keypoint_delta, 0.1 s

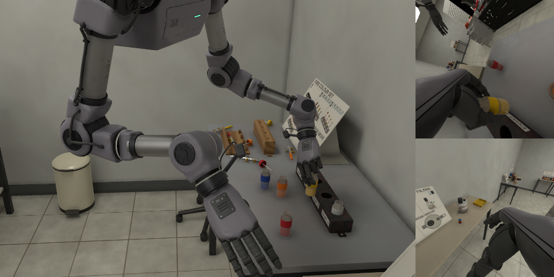R 106 509 620, 45 88 13, 27 0 -96, 96, tips 15 -12 123, 26 105 124, 5 106 125, -16 106 122, -40 102 103. L 365 700 1205, 38 91 -16, 39 0 92, 29, tips 15 -23 124, 22 -67 126, 5 -67 125, -12 -42 56, -28 -40 52. Base. Camera 826, 1 42 91, 100 -1 0

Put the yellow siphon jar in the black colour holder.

Rt500500500i500500500r500500500 L541494506494501498511501523t501487497i499507498m500505498r500500500l500500500 B500500500
